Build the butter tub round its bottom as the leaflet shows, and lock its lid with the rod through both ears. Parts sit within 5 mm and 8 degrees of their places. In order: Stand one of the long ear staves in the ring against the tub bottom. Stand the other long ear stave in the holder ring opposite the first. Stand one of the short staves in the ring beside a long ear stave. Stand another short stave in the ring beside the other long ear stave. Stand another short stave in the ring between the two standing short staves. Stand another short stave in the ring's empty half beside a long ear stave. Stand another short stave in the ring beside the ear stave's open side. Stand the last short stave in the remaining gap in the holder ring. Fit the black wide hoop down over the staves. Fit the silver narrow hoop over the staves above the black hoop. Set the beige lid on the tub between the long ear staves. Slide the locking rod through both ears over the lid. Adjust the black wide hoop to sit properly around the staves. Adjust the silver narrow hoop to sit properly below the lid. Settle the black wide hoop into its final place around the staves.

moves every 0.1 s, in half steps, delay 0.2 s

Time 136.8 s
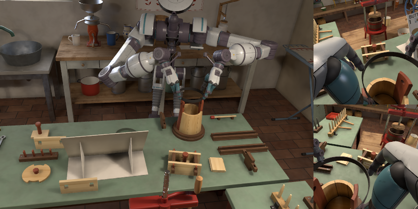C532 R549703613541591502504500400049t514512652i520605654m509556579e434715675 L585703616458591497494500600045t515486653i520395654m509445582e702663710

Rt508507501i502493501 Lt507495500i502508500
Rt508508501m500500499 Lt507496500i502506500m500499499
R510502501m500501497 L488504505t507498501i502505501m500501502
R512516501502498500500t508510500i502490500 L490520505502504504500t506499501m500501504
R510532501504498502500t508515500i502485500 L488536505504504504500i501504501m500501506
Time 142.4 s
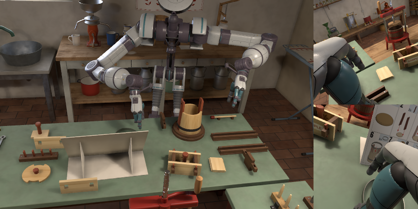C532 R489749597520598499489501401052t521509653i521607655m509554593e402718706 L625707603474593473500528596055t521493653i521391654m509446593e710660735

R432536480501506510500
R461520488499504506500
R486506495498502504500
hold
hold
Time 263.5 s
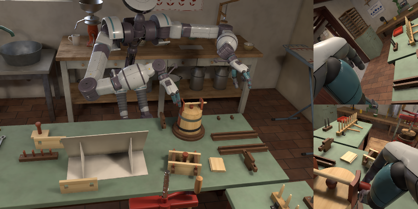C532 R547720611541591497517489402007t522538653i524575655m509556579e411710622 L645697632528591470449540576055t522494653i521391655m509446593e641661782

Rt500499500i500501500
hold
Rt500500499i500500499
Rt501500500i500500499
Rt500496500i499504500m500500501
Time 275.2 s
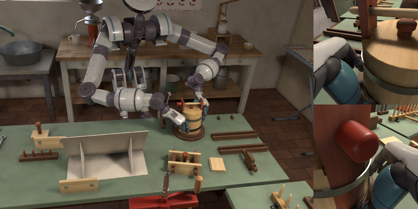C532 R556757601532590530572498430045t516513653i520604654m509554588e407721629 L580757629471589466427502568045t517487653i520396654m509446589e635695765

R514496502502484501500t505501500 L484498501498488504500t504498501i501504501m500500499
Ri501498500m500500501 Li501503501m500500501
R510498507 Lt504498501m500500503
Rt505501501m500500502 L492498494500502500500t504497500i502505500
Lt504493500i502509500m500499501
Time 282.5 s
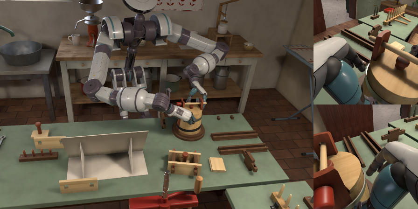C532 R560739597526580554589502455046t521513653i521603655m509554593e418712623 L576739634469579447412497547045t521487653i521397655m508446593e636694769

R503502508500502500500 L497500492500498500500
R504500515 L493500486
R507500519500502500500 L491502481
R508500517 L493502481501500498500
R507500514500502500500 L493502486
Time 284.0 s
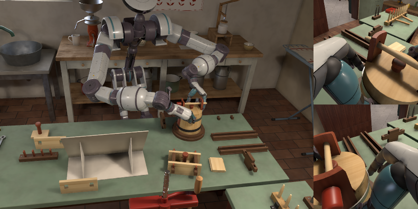C532 R560739599527580553588502453048t518512653i520605654m509554590e417712623 L575739631471580447411498545048t518488653i520394654m509446587e635696765

Rm500500499
Rm500500499
Rm500500498 Lm500500499
hold
R505498509503498499500 L494498493500502500500t503493500m500500499
R505496509m500500499 L494494493502502501500m500500499
R506496507504498500500 L495492491502502501500
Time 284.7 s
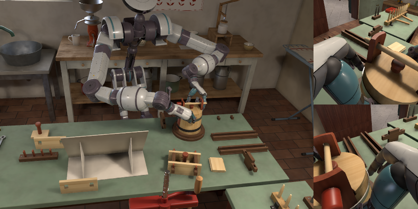C532 R560739599527580554588502453048t517511653i520605654m509554586e417712623 L575738631472581448411498545048t518488653i520394654m509445584e635696764

R506498507504498500500m500500499 L495494491502502501500
R505500509506498501500 L494498493504502502500
R505504509m500500499 L494500493504502502500
R507502510504498500500
R507502510 Lm500500499
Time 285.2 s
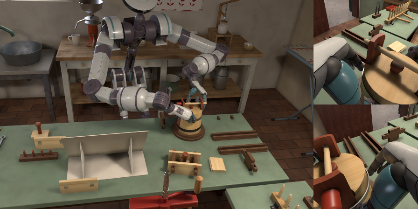C532 R560738599527578557588504453048t517511653i520605654m509554585e418712623 L575737630471582451411496545048t518488653i520394654m509445584e635695763

L496500494500502500500
hold
hold
R505504509502498501500 L494502493502502501500
R505506509504498500500 L494502493504502502500
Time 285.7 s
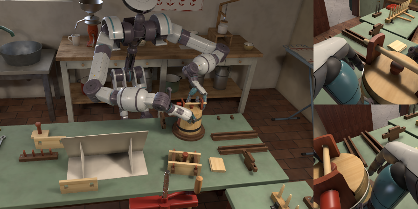C532 R560738599527578557588505453048t517511653i520605654m509554585e418713623 L575737630471582451411495545048t518488653i520394654m509445583e635695762

R505504509504498500500
hold
R507500510
hold
hold
R505504509503498499500 L496500494502502501500
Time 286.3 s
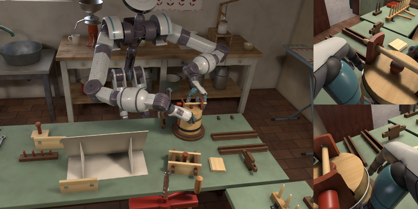C532 R560739599526577559588506453048t517511653i520605654m509554585e419713623 L575737630471583453411494545048t518488653i520394654m509446583e635695761

R505506509504498500500
L494502493502502501500
hold
hold
R502502501t503505500i501495500m500500499 L499500502i502507501
R497502492500498500500t501502500i500498500 L504500511497502501500t504495501i502506501m500500502
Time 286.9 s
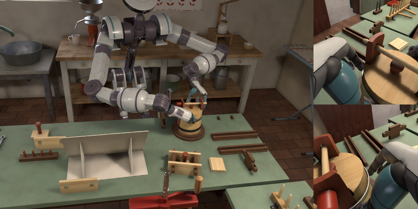C532 R560739599526576560588506453048t518511653i520605654m509554585e419713623 L575737630471584454411493545048t518488653i520394654m509446583e635694761

R492504488496500500500t499500500i500501500m500500501 L508504517496504498500t503500501i501502501m500500506
R487508485491504500500t499500500i500501500m500500501 L511510520497506497500t502503500i501500500m500500508
R483522494483512503500t500497500i500503500m500500502 L512524512502514490500t501505500i500496500m500500508
R480534506476518504500t502498500i501501500m500500504e447498505 L514538502506520483500t500503500i500498500e504490511
R480544515472520505500t503499500m500500506e441502508 L516548494509524480500t500501500
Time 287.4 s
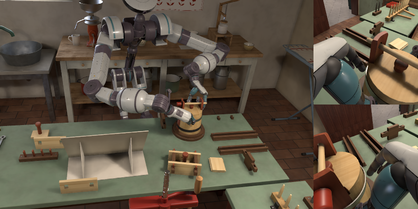C532 R559740596527578556587505451048t518512653i520605654m509554585e416713624 L577738633471584454412496548046t521487653i522396655m509446589e636693766

R481544513472520503500t503501500i501499500e449508512 L516548494508522482500t500499500i500501500
R488546512482514501500m500500504e467516514 L511550496506516487500t500496500i500504500
R496546509489508499500t501502500i500498500 L503548497t500499500i500501500
R503546508 L500546496501504498500t500497500i500503500
R504542506 L497542497t500501500i500499500
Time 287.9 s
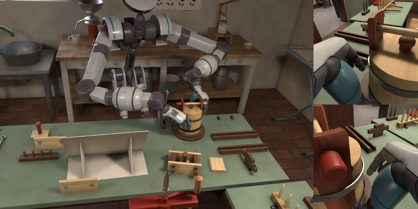C532 R555751598532588535579496439048t521511653i521605654m509554592e406716626 L580750633476590464422504562046t521487653i522397655m509446593e636694766

R504524502 L498526499t500501500
L500510500t500501500i500499500
R500500500
hold
hold
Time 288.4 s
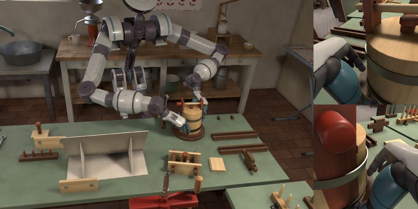C532 R555759599532588534578495438047t521512653i521604654m509554593e407718628 L580757632476590464423504563046t521488653i521397655m509446593e635696766

R503500503499502502500 L496500494
R507500508 L492500490500498500500
R510500511 L487498485
R510500511 L487500485
R508500510500500500500t502501501 L492500490498500499500
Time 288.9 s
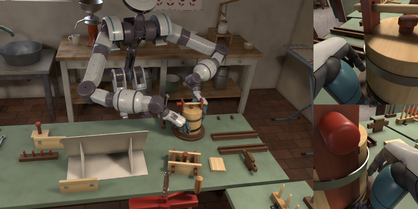C532 R556759599532589534578496437047t521512653i521604654m509554593e407718628 L580757631476590464422504563046t521488653i521397655m509446593e634697765

L493500492
Ri502498501 Lt503499500
Rt505502501 Lt503494500i502506500m500500499
Lt503490500i502510500m500501496
R507500508t504506500i502493500m500500499 L494498495t503487500i502513500
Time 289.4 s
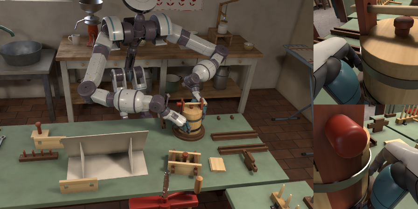C532 R556758600531589533577496437048t518512653i520605655m509554593e408719628 L579757630477590464421505562047t518488653i520395654m509446593e634698763

R507498508t504513499i503486499m500500496 L494496495499502502500t503488500i502512500m500500496
R507496508t504521498i503478498 L494494493t504491500i502510500m500500496
R507494508m500500496 L494492495t504495500i502507500m500500496
R507492510t505513499i502486499m500500496 L492490494t505497500i502505500m500500496
R506494511503498499500t506506500i502493500m500500496 L491492496500502500500t505498500i501504500m500500497
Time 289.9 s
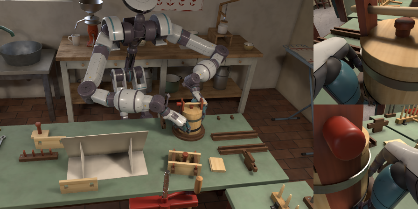C532 R557758599531589533577496437038t516519653i521599654m509554589e408718627 L579756630476590464421504562043t516485653i520397655m509446586e634698763

Rt506500501i501498500m500500496 Lt506499500i501503500m500499499
R506502511502498496500t506498501i501499500m500500496 L492498494499502497500m500499501
R506504511t506497501i501500500m500500496 Lm500500503
R506506511502498495500t506497500i501501500m500501499 L491500496499502497500t506500501i501502501m500500504
Rt506497500i501501500m500500502
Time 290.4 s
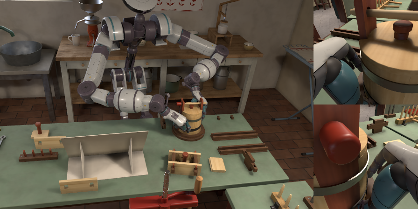C532 R556757599532589533577496437037t516520653i521598654m509554583e408718627 L579756630478591464422505562045t516486652i520396654m509445584e634698762

Rt506497500i501501500m500500504 L492500494i501502500m500500503
Rt505498501i501501501m500499504 Lt505498501i502504500
Rt505498501m500500504 Lt505495500i502507500m501500500
Rm500500503 Lt505493500i502508500m500500496
R505502509i501499500m500500503 Lt505496500i502506500
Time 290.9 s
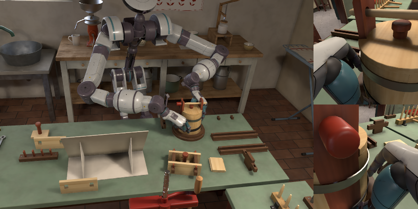C532 R556758600533588534577495437043t517515653i520602654m509554586e407719628 L579756630478591465422505562045t516486653i520396655m509446589e634698762

R505504509501500498500i501499500 L492500494499502497500t505497500i502505500m500500496
R505504509500500496500m500500502 Lt505498500i501504500m500500499
R505506509i501499500 L492500494500502496500t505499500i502503500m500500501
R505506509502498496500 L492500494i501503500m500500502
Rm500500501 Li501502500m500500503
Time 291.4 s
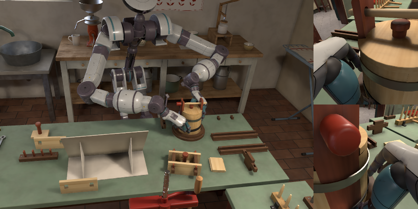C532 R556758600535588534577494437045t517513653i520603655m509554590e406720628 L579756630480591465422506562045t517486653i520396654m509446584e634698761

Rt504500500 L492500494t504500501m500500503
Lm500500503
hold
Lm500500502
R502504505i501499500 L496500498e501494498
R498504499499498502500t504500500i501500500m500500501 L502500505498502504500t504500500i501501500m500500502
R493502492500498504500t504497500i501502500m500500502 L509498513498500505500t504503500i501498500m500500503
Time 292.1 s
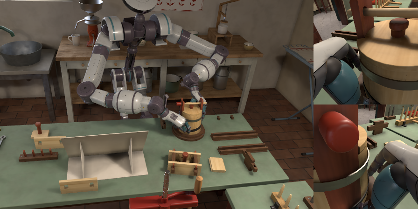C532 R556758600536587534577493437046t517513653i520603654m509554591e406720629 L579756630481592465422507562046t517487653i520395654m509446590e634698761

R491498487499500506500t503496500i501503500 L516494523497500507500t503504500
R490486484499500506500 L525484531498500505500i501497500
R494468489499500506500i500502500 L531472538499502506500
R496452494e502470481 L539468540497512503500
R498444495498500504500 L548470531490528498500
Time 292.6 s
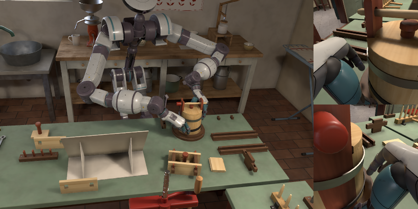C532 R554757597532588534578496437051t521509653i521606654m509554593e406717627 L582754635477590464422505562050t521490653i521393654m509446593e636693770

R492438490498500504500 L552482515484540491500
R489430482 L548492500481548489500
R485424475 L545502492482552487500e505460542
R481424474 L543506487480554486500
R481430478 L539502487481548489500
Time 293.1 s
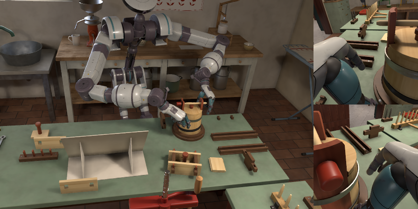C532 R552742595530589533578497437051t521509653i521607654m509554593e405709623 L593749639471588463443515581051t521491653i522393654m509446593e638682786

R482452487499502502500 L528502491485534493500
R485466493 L520500494489524495500
R485472493498504499500e485480495 L516502494492520494500
R485472495 L516502494492520494500
R485472495498502499500 L512500492493518497500
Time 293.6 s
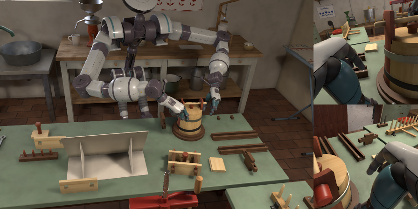C532 R548728591530590532577497436051t521509653i521607654m509554593e403703621 L600750637466586462474530592051t521491653i522393654m509446593e639676787

R487480499498502499500 L502502492494516499500
R489488499 L494504493496512500500
R490492502497502501500 L497502497498510499500
R488492501497504501500 L511500501499506497500
R490490502 L521494498498504495500e504438473
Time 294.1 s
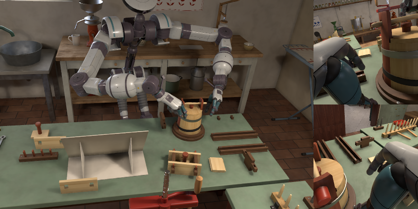C532 R545724590531590530576496435051t521509653i521607654m509554593e400701621 L601750635463585462486535593051t521491653i522393654m509446593e640668782

R488494501498504499500 L518498499498504495500e501456474
R490492502 L511498496497506497500e500468476
R490492502498502499500 L506502496498508499500e500476480
R488492501498502499500 L503502499498508499500e499476478
R488492501498504499500 L502502501499508497500e499478482
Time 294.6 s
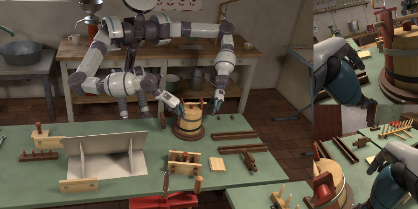C532 R542721590532591528574494433051t521509653i521607654m509554593e396700621 L605749635463585462492538592051t521491653i522393654m509446593e641656775

R488490501 L503498499499508497500
R489492504497502501500 L504504500499508497500
R490490502497502501500 L506500496496508498500
R488490503497504501500 L508502497496510498500
R463480509494510499500 L519502493492522494500e496480461
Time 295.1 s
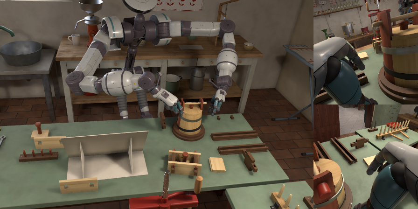C532 R539719591533591525572493431051t521509653i521607654m509554593e393699622 L605750635462585463500540592051t521491653i522393654m509446593e641651770

R433462516488518497500 L532502488485540489500e494484445
R414450520484524497500 L539502487482550485500e494500440
R412452524482524496500 L538504489482554485500e494518440
R417450524482524496500 L539504487484552486500e493530442
R419454523484522497500 L539506487484550486500e493540444
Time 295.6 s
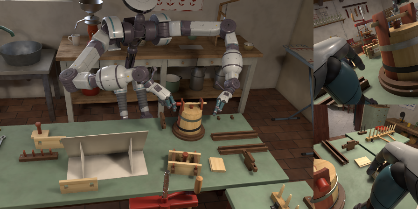C532 R526711593537592512562485423051t521509653i521607654m509554593e377695626 L612750633459584464528549583051t521491653i522393654m509446593e640650759

R435460517487518499500 L531506490487538490500e494542460
R450472513491514500500 L521504492492526494500e496538476
R473486507496508500500 L509502495497514497500
R490496502 L503502497498506499500
hold
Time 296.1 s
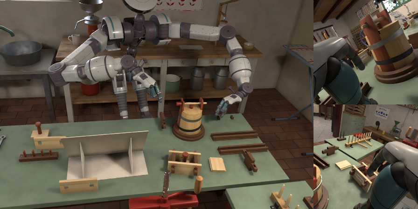C532 R510702597540592495549474417051t521509653i521607654m509554593e364691632 L619751631455584469556553563051t521491653i522393654m509446593e639658750

R503500499 L502502501
hold
hold
hold
hold
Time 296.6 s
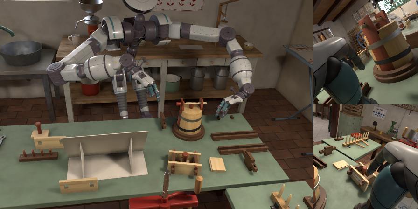C532 R509701597540592494548474416051t521509653i521607654m509554593e363691632 L619751630455584469558554561051t521491653i522393654m509446593e639659749

hold
hold
hold
hold
hold
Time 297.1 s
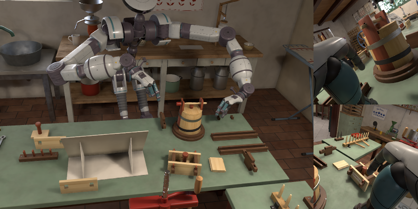C532 R509701597540592494548474416051t521509653i521607654m509554593e363691632 L619751630455584469558554561051t521491653i522393654m509446593e639659749

hold
hold
hold
hold
hold
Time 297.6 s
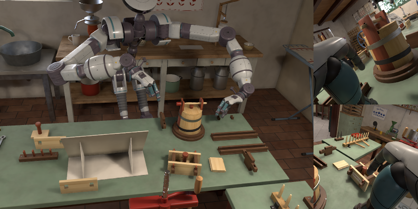C532 R509701597540592494548474416051t521509653i521607654m509554593e363691632 L619751630455584469558554561051t521491653i522393654m509446593e639659749

done
